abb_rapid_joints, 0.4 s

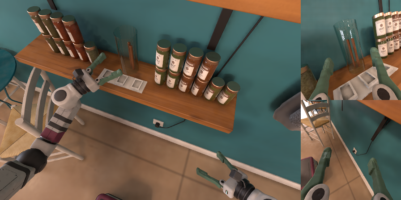R joints 16 44 60 -76 72 -81, 499 -311 833, 46 73 -50, 81 -58 -9, 100. L joints 34 17 69 -76 24 -81, 668 171 1027, 87 -46 17, -47 -89 0, 100. Torso joints 686. Camera 315 -125 1479, 49 18 -86, 36 -93 1
T_ROB_R: MoveAbsJ [15.7,44.2,60.3,-75.9,72.5,-81.4], vmax, fine, tool0;
T_ROB_R: g_MoveTo 100.0;
T_ROB_L: MoveAbsJ [33.5,17.2,69.4,-76.5,23.6,-81.4], vmax, fine, tool0;
T_ROB_L: g_MoveTo 100.0;
Set_torso [686.5];

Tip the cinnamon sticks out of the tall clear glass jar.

T_ROB_R: MoveAbsJ [15.8,44.2,60.1,-75.9,72.6,-81.5], vmax, fine, tool0;
T_ROB_L: MoveAbsJ [35.8,14.3,66.5,-79.1,20.6,-81.9], vmax, fine, tool0;
